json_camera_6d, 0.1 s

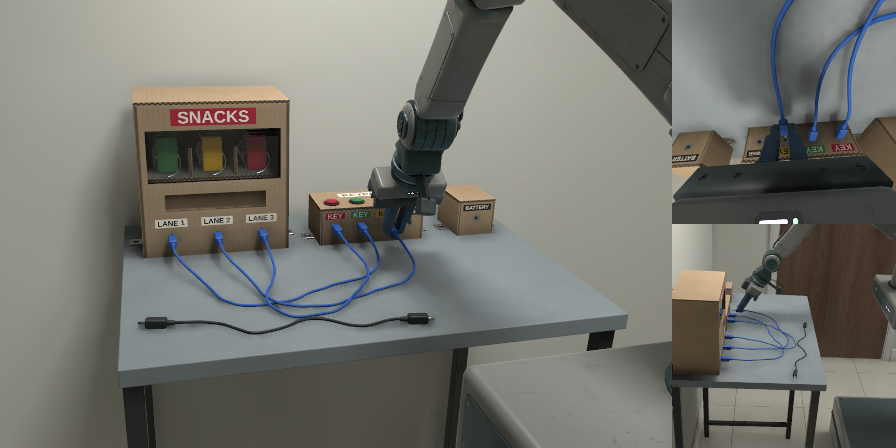R 96 2 1151, -15 64 75, -97 7 -25, 12. Camera 441, 3 -94 -34
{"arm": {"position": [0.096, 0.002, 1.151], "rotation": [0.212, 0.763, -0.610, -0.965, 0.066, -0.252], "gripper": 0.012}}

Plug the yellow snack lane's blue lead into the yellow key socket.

{"arm": {"position": [0.095, -0.001, 1.160], "rotation": [0.211, 0.763, -0.610, -0.966, 0.066, -0.252], "gripper": 0.000}}
